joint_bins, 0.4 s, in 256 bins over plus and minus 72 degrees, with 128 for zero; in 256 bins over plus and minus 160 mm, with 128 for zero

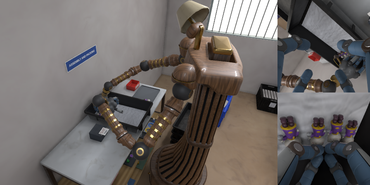R joints 26 66 -96 74 57 -53 16, 853 -25 851, 38 24 -89, 68 58 45, 9, tips 0 -13 177, 16 0 179, 0 16 179, -15 0 178. L joints 64 51 -69 114 94 -98 -58, 578 195 1096, -9 -64 -76, 20 74 -65, 81, tips 0 51 179, 51 0 179, 0 -50 179, -51 0 179. Torso joints 417. Base. Camera 107 1251 2067, 21 -79 -58, -97 -25 0

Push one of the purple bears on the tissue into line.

127 128 128 127 128 128 128 20 128 126 129 128 128 128 128 128 128 128 128 128 128 128 128 128 128 128 128 107 128 128 128 128 128 128 128 128 128 128 128 128 128 128 128 128
